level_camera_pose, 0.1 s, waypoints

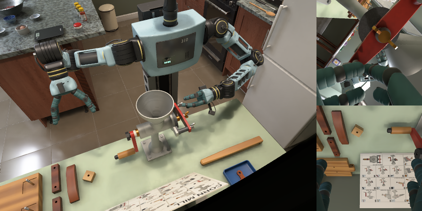R -329 540 443, 18 87 -46, 93 0 37, 112, tips 19 -66 131, 19 66 131, -19 66 131, -19 -66 131. L 76 646 563, -93 0 -37, 24 -77 -60, 0, tips 2 -2 132, 19 -13 106, -19 -13 106, -19 13 106. Base. Camera 832, -4 76 65, 100 5 0
R418635361518587454593500537112t500500500i500500500m500500500r500500500 L519662391407500463524423440000t500500500i500500500m500500500r500500500 B500500500

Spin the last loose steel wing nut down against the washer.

R418635361519587454593500537112 L517664398407500464523422441000t498503501m500500501r500501501
